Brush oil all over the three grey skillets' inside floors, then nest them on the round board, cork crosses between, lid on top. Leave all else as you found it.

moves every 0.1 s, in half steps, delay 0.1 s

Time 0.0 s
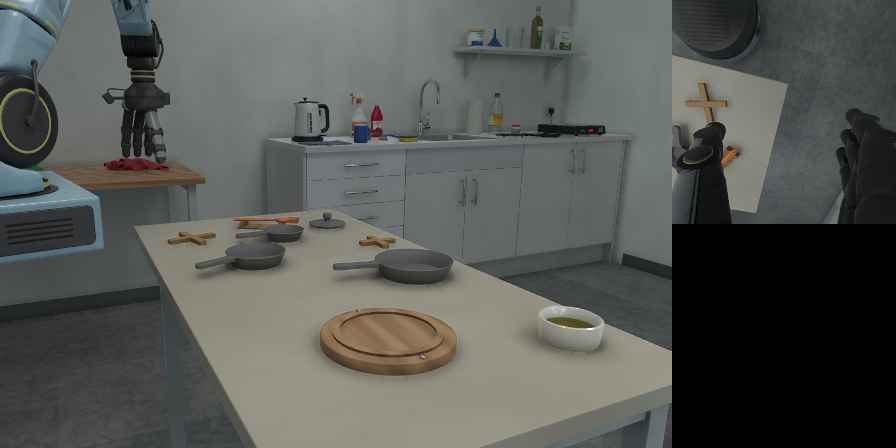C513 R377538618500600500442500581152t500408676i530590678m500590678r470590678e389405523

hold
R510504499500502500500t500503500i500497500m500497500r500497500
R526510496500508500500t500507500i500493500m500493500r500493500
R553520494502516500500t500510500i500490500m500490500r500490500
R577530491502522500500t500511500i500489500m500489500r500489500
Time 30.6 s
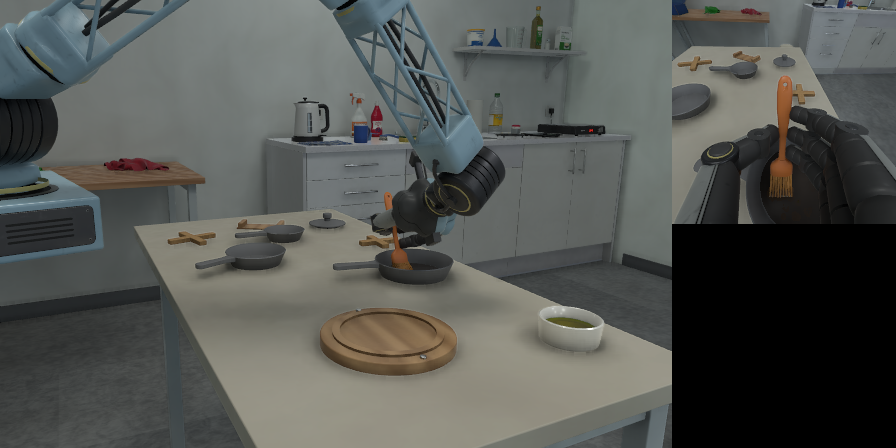C513 R530564515471546584595501532007t500482675i530514677m500513677r470513678e476446433

R523458492502500494500
R514432503505500492500
R507424509505500492500
R505436508502500494500
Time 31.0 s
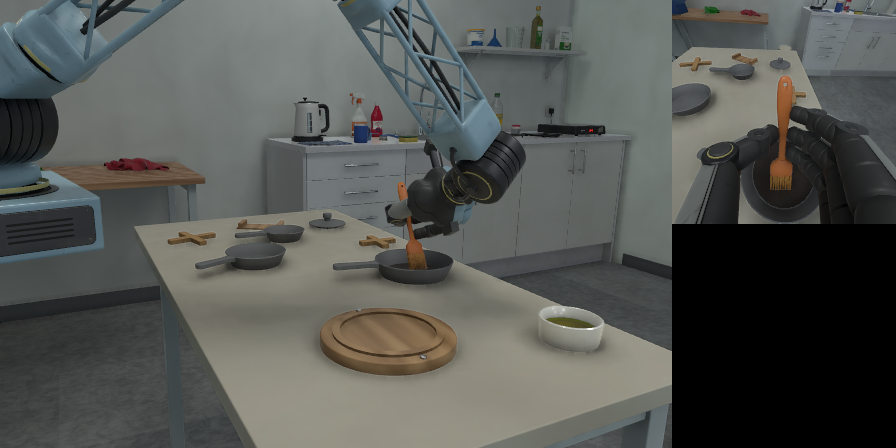C513 R534554513473545585595497532007t500482675i530514677m500513677r470512678e472441432

R506460504502500496500
R504480502
R500494500
hold
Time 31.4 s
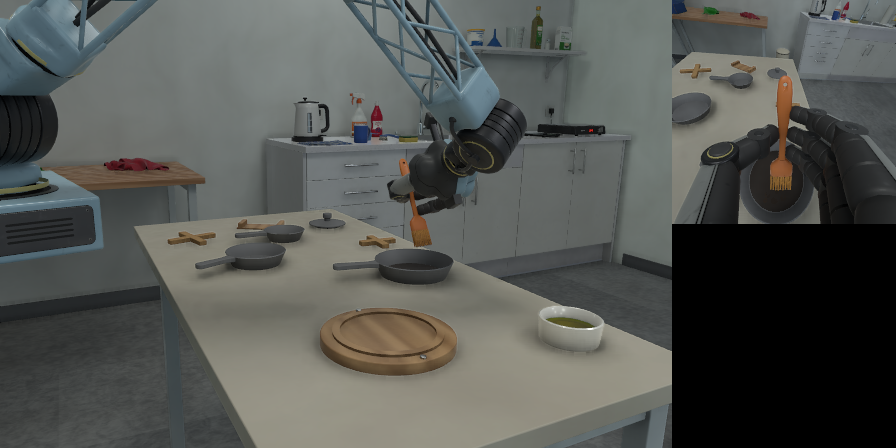C513 R535547514474545585595494532007t500482675i530514677m500513677r470512678e470438433

hold
hold
R511502483500502500500
R525502462498504500500
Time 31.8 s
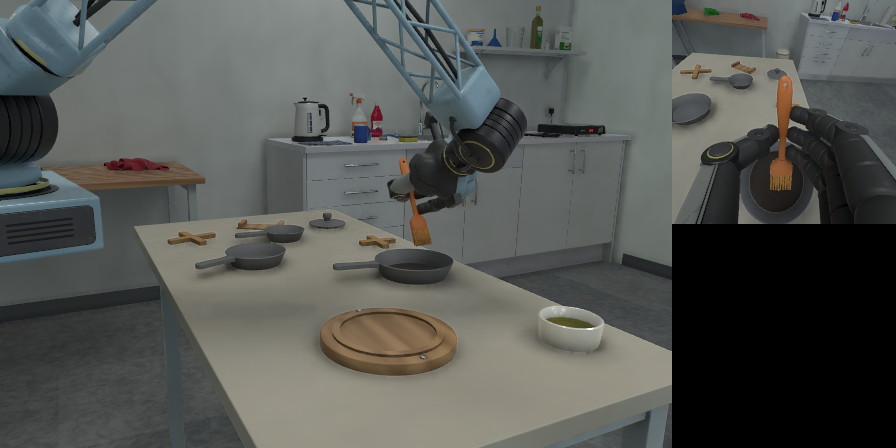C513 R535547514474545586595494532007t500482675i530514677m500513677r470512678e470438432

R541502433496506500500
R552504417496508498500
R559504406496510498500
R561504402496512498500e508522474
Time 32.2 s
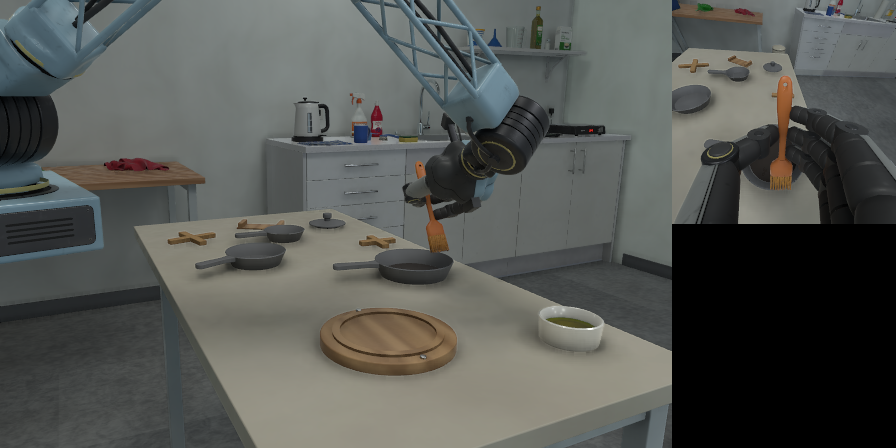C513 R544547500479547586596494527007t500482675i530514677m500513677r470512678e471441427

R561504400494512500500
R561504404494512498500
R561506402496510498500
R561506400496512498500
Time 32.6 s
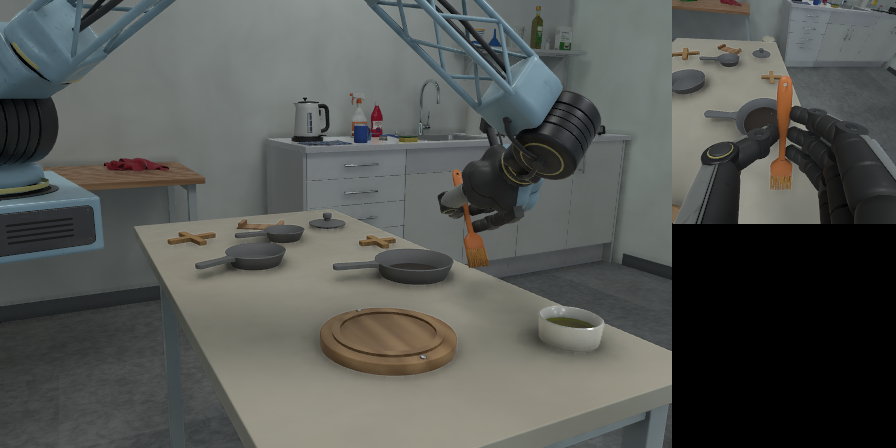C513 R557548479486550585598494519007t500482675i530514677m500513677r470512678e473447421

R563504402494512498500
R561504404494512498500
R559508406496510500500
R556514410496510500500t500519492i500490496r500490496
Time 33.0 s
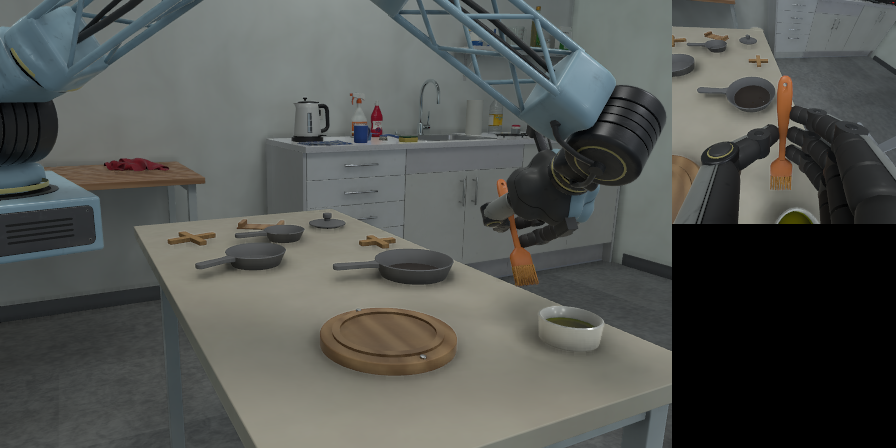C513 R570549458493553584599493512007t500482675i530514677m500513677r470512678e476457415

R545526429496508498500
R531538450498506498500
R516552477
R504556496
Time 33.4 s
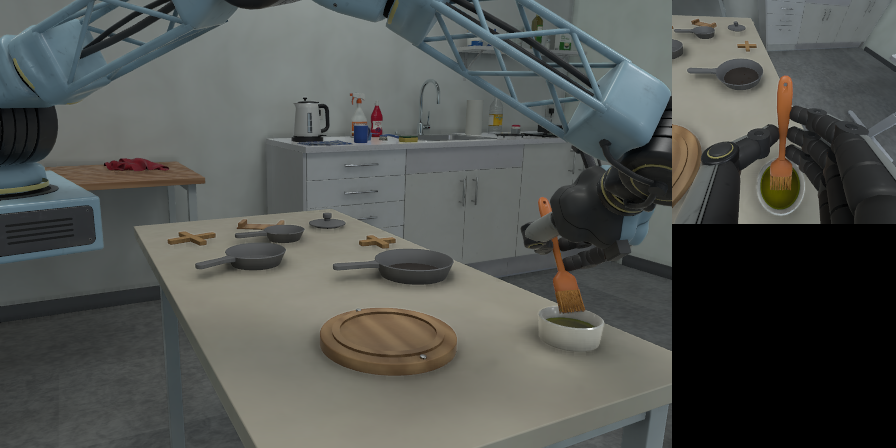C513 R579556445497555584599493508007t500482675i530515677m500513677r470512678e480468411

R497540508
R497518510498502500500
R500504506
hold
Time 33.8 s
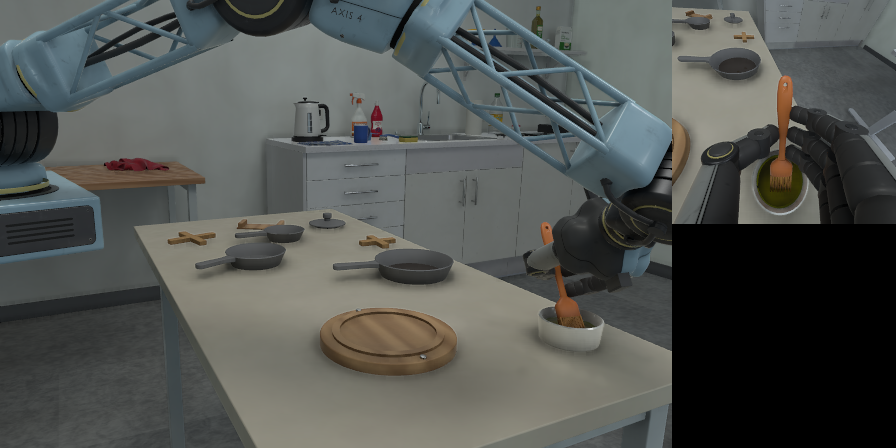C513 R579563445498555584600493507007t500482675i530515677m500513677r470512678e481470411

hold
hold
hold
hold
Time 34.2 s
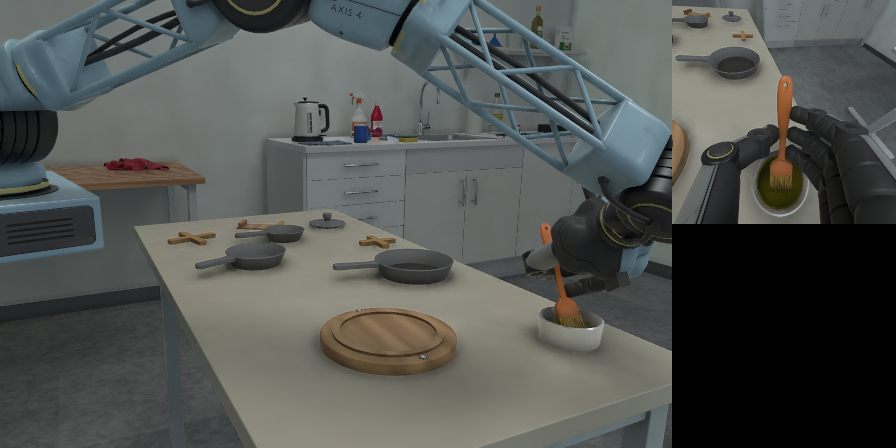C513 R579563446498555583600493507007t500482675i530515677m500513677r470512678e481470411

hold
R498492506
R497480512
R497460510
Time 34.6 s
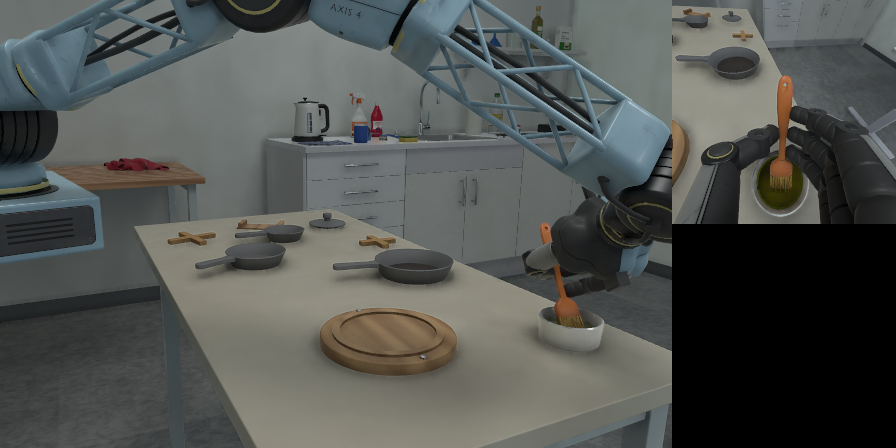C513 R579562446498555583600493507007t500482675i530515677m500513677r470512678e480468411

R496448504500498500500
R479448511500494500500
R458462525502490500500
R435478544502484500500
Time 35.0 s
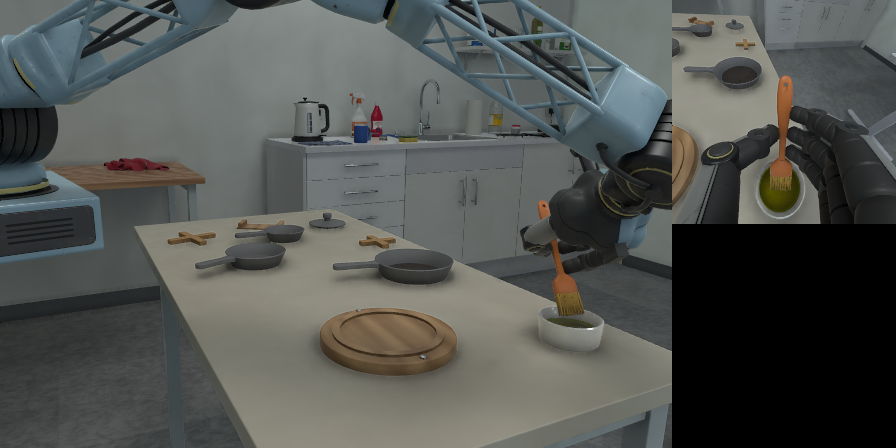C513 R576552449496555583599493509007t500482675i530515677m500513677r470512678e477460413

R420490555502480502500
R411498564502476502500
R409500566502476502500e486456527
R409502564502476504500e488460529
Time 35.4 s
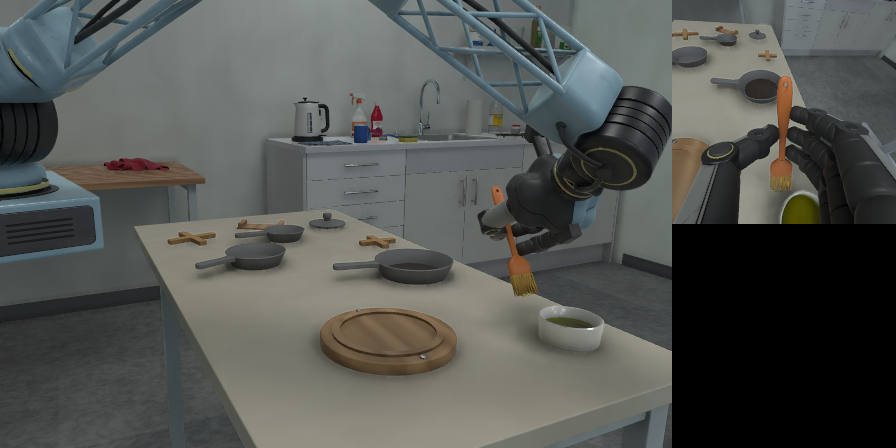C513 R559551460484554583597493523007t500482675i530515677m500513677r470512678e473449416

R411502564502476504500e488464527
R411502564502476502500e488466525
R411502564502476502500e488468527
R409500564502476502500
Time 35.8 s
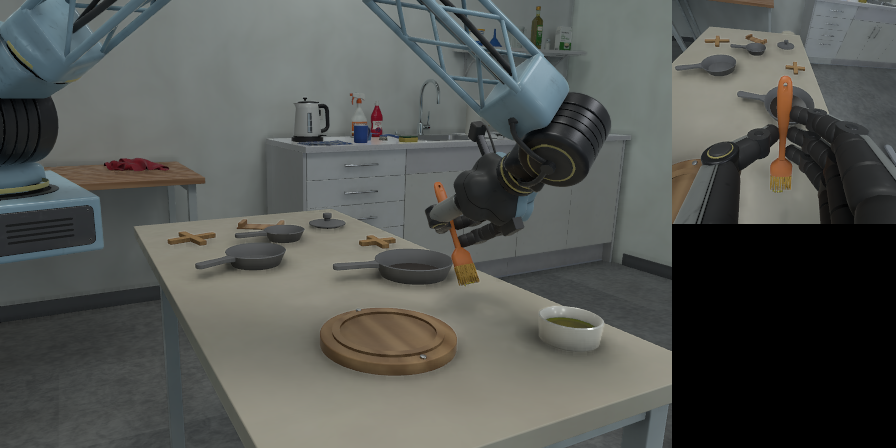C513 R540551473471553580592494538007t500482675i530515677m500513677r470512678e470442422

R409500564502476502500
R409502564502476504500
R411502566502476504500
R411502566502476502500
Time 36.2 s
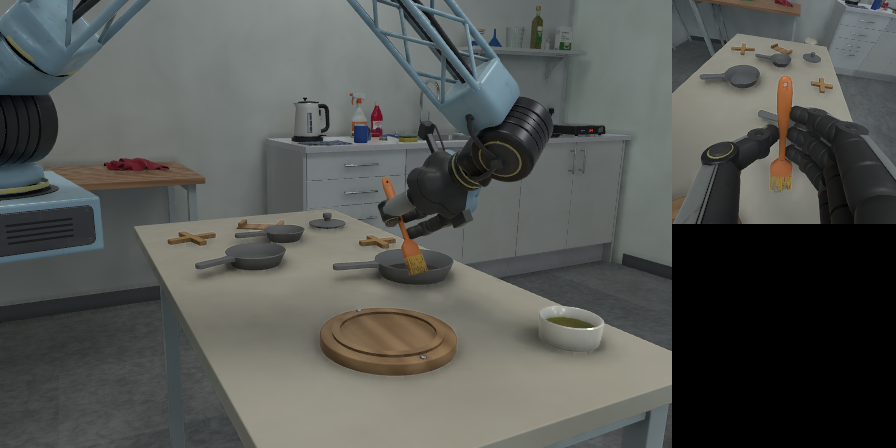C513 R523551484459551575586495550007t500482675i530515677m500513677r470512678e467437426

R409500566504476502500
R409502564502478502500
R411502564502478502500i500491497
R411500566502476502500
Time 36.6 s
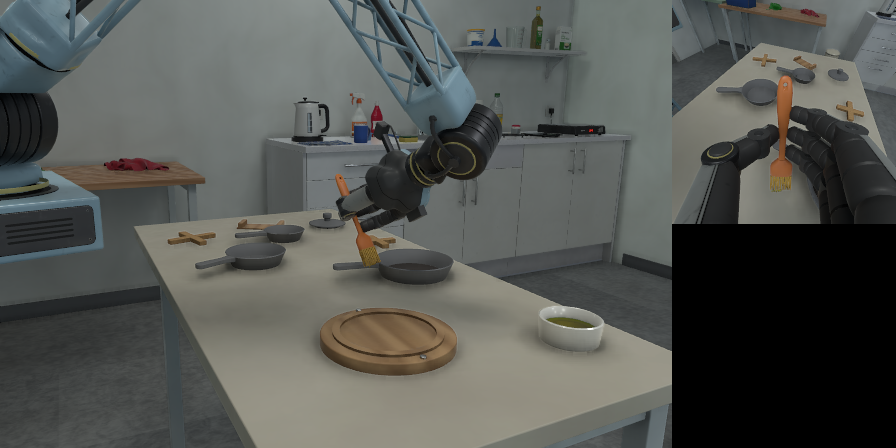C513 R502552499446549568576495565007t500482675i530515677m500513677r470512678e465431434

R411500566502476502500
R411500564502476502500
R409502564502478502500
R409502566502478502500
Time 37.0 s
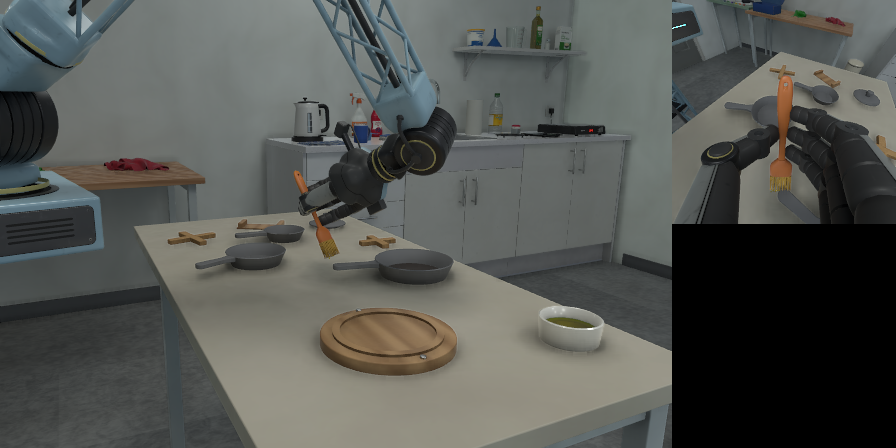C513 R485552511436548560566495575007t500482675i530515677m500513678r470512678e464429440

R411502564502478502500
R414500562502478502500
R420500559502480502500
R435500548502484502500
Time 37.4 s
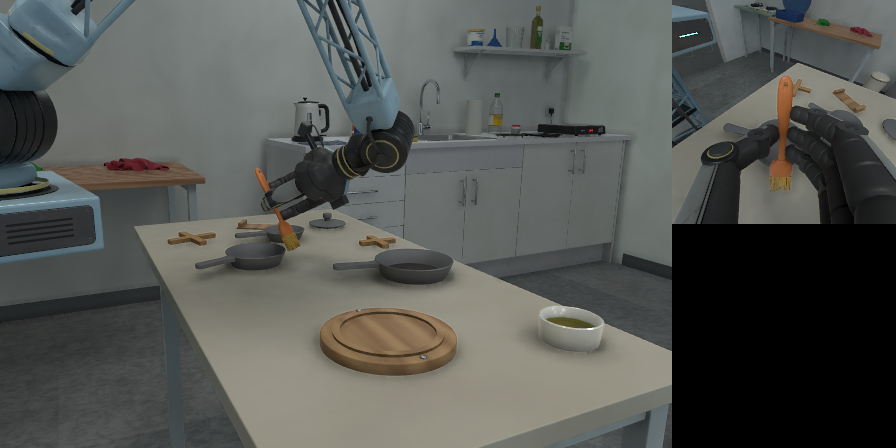C513 R464552526425546548552495586007t500482675i530515677m500513678r470512678e464427450

R452500535502488500500
R471500520
R485500511500496500500
hold
